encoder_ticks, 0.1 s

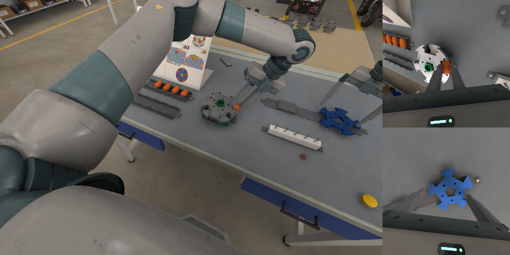R joints 95 31 -102 58 -82 84 -124, 775 -310 58, 0 0 -100, -48 -87 0, 128. L joints 101 8 -109 81 103 -99 87, 612 72 76, -12 39 -91, 28 -87 -41, 25. Torso joints 608. Base. Camera 123 32 525, 54 27 -80, 45 -89 0
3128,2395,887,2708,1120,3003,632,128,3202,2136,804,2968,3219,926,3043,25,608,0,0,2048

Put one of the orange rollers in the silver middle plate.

3128,2395,887,2707,1120,3003,632,128,3201,2136,804,2968,3219,927,3043,0,608,0,0,2048
